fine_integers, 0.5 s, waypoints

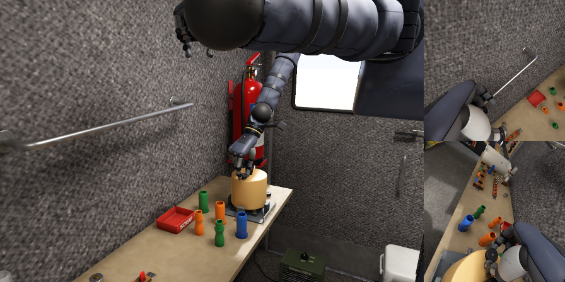R 458 15 913, 0 0 -100, 20 98 0, 11, tips 16 29 124, 15 66 126, 7 44 64, -10 41 57, -22 41 52. L 427 282 1314, 0 0 -100, -100 0 0, 29, tips 15 -17 125, 15 -77 126, 6 -44 74, -10 -40 66, -21 -39 60. Base. Camera -20 852 1305, 57 -78 -27, -81 -58 -2
45760,1539,91336,-3214,-31237,-59,1114,1555,2891,12389,1529,6569,12566,659,4441,6414,-1025,4121,5693,-2155,4071,5176,42709,28244,131355,22200,-22204,-2,2882,1515,-1666,12457,1500,-7735,12560,621,-4360,7412,-981,-3997,6611,-2136,-3903,5962,0,0,0

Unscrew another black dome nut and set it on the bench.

45786,1479,91347,-3142,-31213,-72,1634,1586,2537,12379,1525,6960,12565,658,4392,6539,-1021,4118,5806,-2095,4071,5212,42652,28125,131403,22207,-22208,-6,2904,1464,-1649,12497,1456,-7716,12571,616,-4434,7425,-984,-4000,6621,-2067,-3905,5965,-4,-2,0
